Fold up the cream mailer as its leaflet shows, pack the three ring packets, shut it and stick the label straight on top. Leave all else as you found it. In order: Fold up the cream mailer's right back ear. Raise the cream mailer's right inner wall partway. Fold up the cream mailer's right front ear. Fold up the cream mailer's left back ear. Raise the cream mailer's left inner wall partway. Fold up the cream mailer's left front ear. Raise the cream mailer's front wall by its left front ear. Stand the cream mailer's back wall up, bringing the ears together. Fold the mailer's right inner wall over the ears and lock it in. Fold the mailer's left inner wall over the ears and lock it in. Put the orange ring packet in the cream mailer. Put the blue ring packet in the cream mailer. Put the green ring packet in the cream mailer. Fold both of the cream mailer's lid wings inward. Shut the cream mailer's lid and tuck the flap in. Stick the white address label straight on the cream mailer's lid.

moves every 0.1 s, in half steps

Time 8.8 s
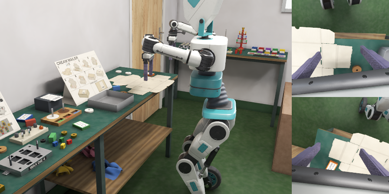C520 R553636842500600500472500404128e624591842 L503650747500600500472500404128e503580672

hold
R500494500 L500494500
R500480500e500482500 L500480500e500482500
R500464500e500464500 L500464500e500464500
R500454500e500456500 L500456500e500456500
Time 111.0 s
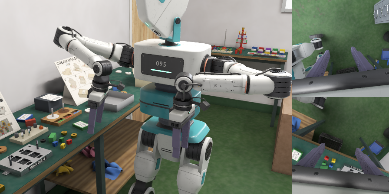C520 R441645542483598504483501401100e404557593 L527645492500600500450500413070e601576483

hold
hold
hold
R459504535 L464506507500510500530
R419506570 L428510514500522500500
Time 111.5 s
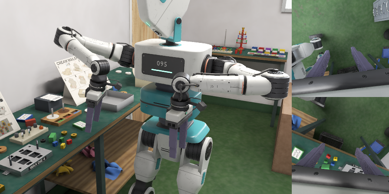C520 R435646547482598504483501401100e402558598 L522646493500600500445500416070e598577482

R402510583 L413510518500526500500
R405508581e484542635 L415510516500524500500
R407506578e496554634 L420512515500524502500
R405508577e507574630 L420512515500526502500
R405510581 L418512514500526500500
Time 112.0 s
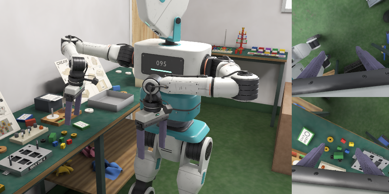C520 R411648567484599503483500401100e398574636 L501649497501600500428500431100e573578479

R403508581 L417512516500524500500
R403506579 L417510516500524502500
R405506581 L418510514500524502500e425504518
R405508581e543554563 L418512514500524502500e426502522
R403508581 L418512514500524502500
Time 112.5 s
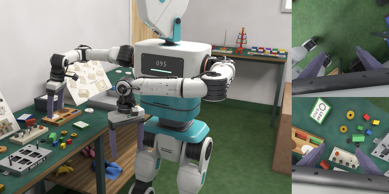C520 R385650590484599503483500401100e409591661 L478652501501600500414501450100e550580483

R403506579 L420512515500524502500
R403506581502502502500 L418510514500526502500
R403506579e517518516 L418510514500526502500
R401506578e511516508 L424510516500522502500
R401506578 L453506509500514502500
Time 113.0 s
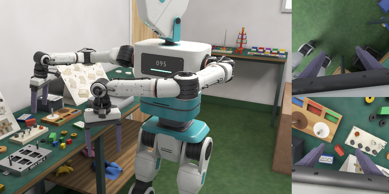C520 R356653614484599503483500402100e416597668 L454656506501600501404501473100e529583495

R401506580 L485502501
R403504579e486488487
R409502572e480486480
R441502543e485488485
hold
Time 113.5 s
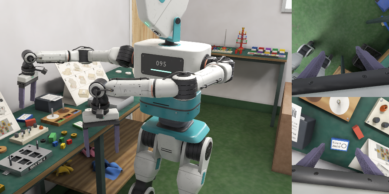C520 R335655632484599503482500402100e412594665 L453656506501600501404501474100e528583496

R496496499
hold
hold
hold
R498498498
R496498497
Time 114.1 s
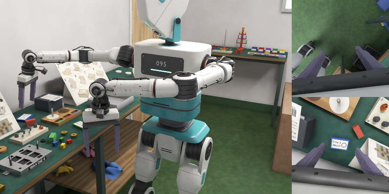C520 R335654631483598503483500402100e412594665 L453656506500600501404501474100e528583496

hold
hold
hold
R476530506
R457558510
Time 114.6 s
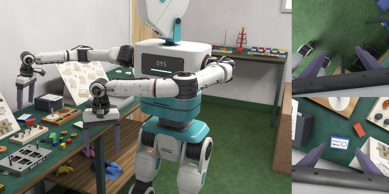C520 R332659632483598504482501402100e411593664 L454656506500600501404500474100e528583496

R467572510 L498502500
R489574504
R500568500e490486490
R500556498e489484486
R500532500498500500500
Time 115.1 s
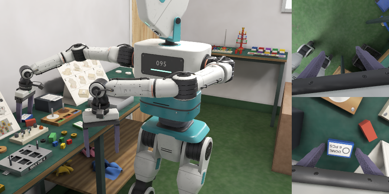C520 R329675633483598504482501402100e407588658 L453656506500600501404500473100e528583496

R500508500
hold
R500498500500500500477
hold
hold
R500500500
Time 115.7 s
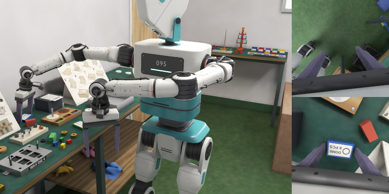C520 R329676633483599503482500402083e407588658 L453656506500600501404501474100e528583496

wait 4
R500502500
hold
hold
R500458500
R505416497
R527404487500504500500
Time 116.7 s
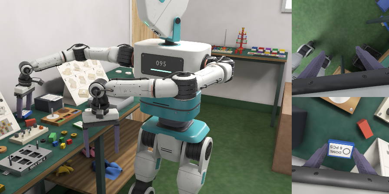C520 R329667632483599503483500402079e408589661 L453656506500600501404501474100e528583496

R554412476500506500500
R576432466502506500500
R591456461502508500500
R602476457500508500500
R607488454498508498500
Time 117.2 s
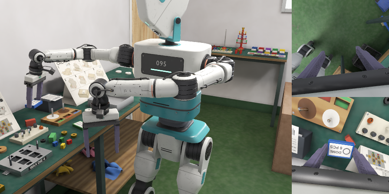C520 R351651623482598504476500403079e417592671 L453656506500600501404501474100e528583496

R609494452498510498500
R610494448500510498500e514506513
R607494443500508498500e500510498
R600492438499508496500
R593492429499506496500
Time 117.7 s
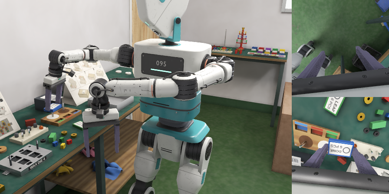C520 R379649608483598506468500405079e419593673 L453656506500600501404501474100e528583496

R588492417500504498500
R575490407500504498500
R562488400
R553488394
R548490399
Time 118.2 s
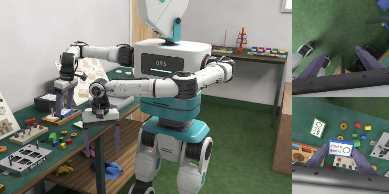C520 R398646582483598507465501406079e403584652 L453656506500600500404501474100e528583496

R530494439
hold
R500500500
R500500500498500500500
hold
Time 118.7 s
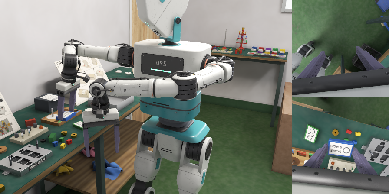C520 R402645574484598506465500406079e400581644 L453656506500600501404501474100e528583496

hold
B500500495
B500500486
B500500476
R500500502 B500500467
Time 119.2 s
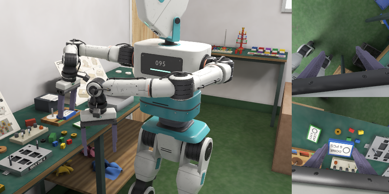C520 R402645580484598507461500408079e402581649 L450656509500600501403501477100e524583496

L498500502 B500500458
R500500502 B500500450
L500500502 B500500443
R500500502 B500500436
B500500431
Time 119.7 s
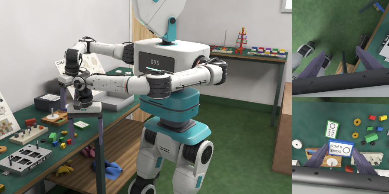C520 R401645606486598510444500417079e415581675 L433656527501600501400501498100e503583500

L500498502 B500500427
B500500424
L500500500500500502500 B500500422
L500500500 B500500422
L500500500 B500500423
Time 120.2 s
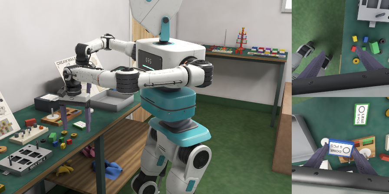C520 R409645644489599513422500438079e443581705 L417656559500600500404500527100e476583512

B500500425
B500500428
B500500432
R500498500 B500500437
B500500444
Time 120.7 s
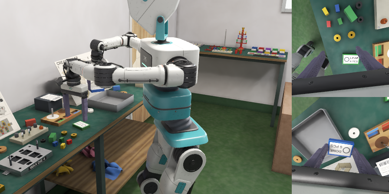C520 R426645676493599516408500461079e476581725 L411656592500600500415500552100e455583531

B500500452
L500500498 B500500460
B500500468
B500500478
R498500498 L498500498 B500500488
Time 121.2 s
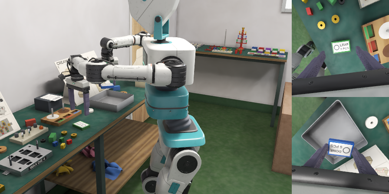C520 R439645690496599517403500475079e495581732 L411656609500600500423500564100e446583542

hold
hold
hold
R500500500
hold
hold
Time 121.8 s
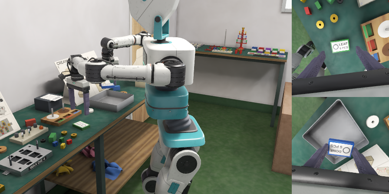C520 R439645690496598517403500476079e495581732 L411656609500600500424500564100e445583542

L502532500
L502566502
L502572502
L502564502
L502556500
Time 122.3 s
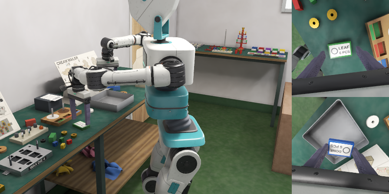C520 R439645690496598517403500476079e495581732 L412670610500600500424500564100e446592544

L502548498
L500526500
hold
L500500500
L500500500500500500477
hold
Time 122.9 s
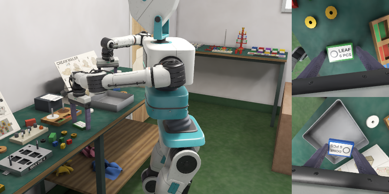C520 R439645690496598517403500476079e495581732 L412677610500600500424500564100e446595544

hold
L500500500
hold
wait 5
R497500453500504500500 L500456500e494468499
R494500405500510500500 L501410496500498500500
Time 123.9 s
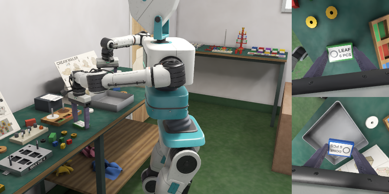C520 R439645689496598517403500476079e491580731 L412676610500600500424500564079e446593544

R492498386500512500500 L512398470500490500500
R494500387500510500500 L526408440500482500500
R493500389500510500500e399470433 L537432417500474500500
R493500389498512500500 L545456403500468498500
R491500390498512502500 L549474394498466498500e524478387
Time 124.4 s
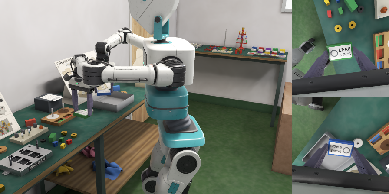C520 R437645655498598518401500488079e462573714 L419651593499600501413499548079e447581522

R494500397498510502500 L551486388498464498500e532482388
R498498436498506500500 L553488386498464498500e542492390
R498500479 L553490386498464498500e554496388
L552492388498462498500e566494393
L552488388498462498500
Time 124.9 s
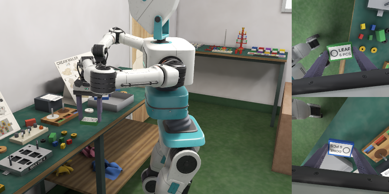C520 R436646641499598517400500493079e452571702 L432648565499600500402499519079e460577491

L553490384499464496500
L549490394498466498500
L531494437498480498500
L510500478498494498500
hold
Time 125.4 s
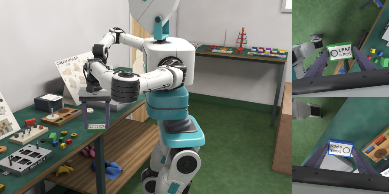C520 R436645641499599517400500493079e453571702 L443645541500600500400500493079e478578474

L500502500
hold
B500500505
B500500514
B500500524
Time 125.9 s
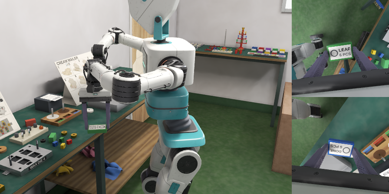C520 R435645639498599517400500491079e451571701 L444645539500600500400500491079e480578473

L500500498 B500500534
R500500498 B500500543
B500500550
B500500557
L502500498 B500500564
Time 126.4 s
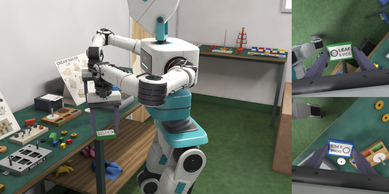C520 R429645622496599517404500474079e434571685 L456645525500600500403500474079e502578466

R500498498 L502500498500498500500 B500500569
B500500573
B500500576
R500500500 B500500578
B500500578
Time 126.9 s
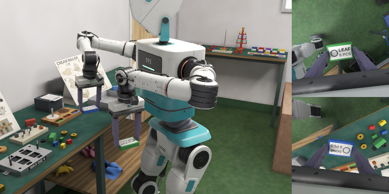C520 R427645591491599515415500447079e413571653 L480645506500600500415500447079e541578463

B500500577
B500500575
B500500571
B500500566
B500500561
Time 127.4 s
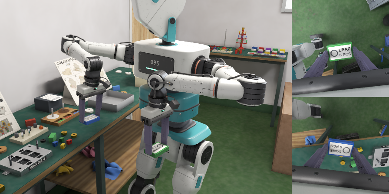C520 R433645562487598512433500425079e402571618 L508645496500600500434500425079e579578471

B500500554
B500500546
L498500500 B500500538
R498500502 B500500529
B500500519
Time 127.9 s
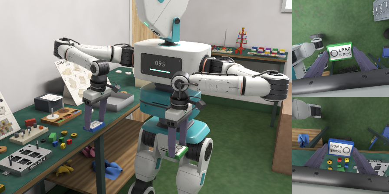C520 R440645546485598509447500415079e400571596 L525645493500600500447500415079e599578481

B500500510
R500500502 L498500502500502500500 B498500503
B494500499
B488500499
B481500500
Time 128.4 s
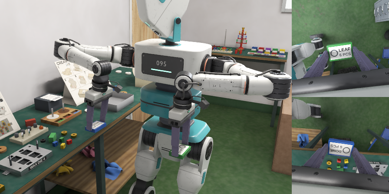C520 R441646547485599509448500414079e401571597 L527645495500600500448500415079e602578484

B475500501
B469500501
B463500500
B458500500
B454500500
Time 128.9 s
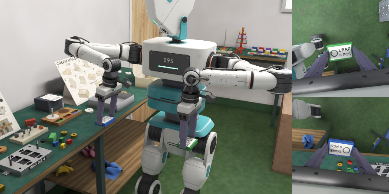C520 R450645561485599509448500414079e411571612 L536645509500600500448500415079e612578500

B450500501
B445500501
B441500500
B438500500
B435500501
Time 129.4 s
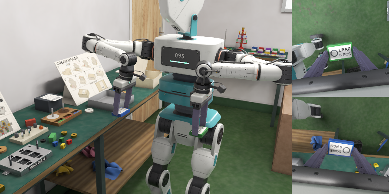C520 R468645590485599509449500414079e427571639 L554645538500600500448500414079e628578527

B433500501
B431500500
B430500500
B430500501
B429500501
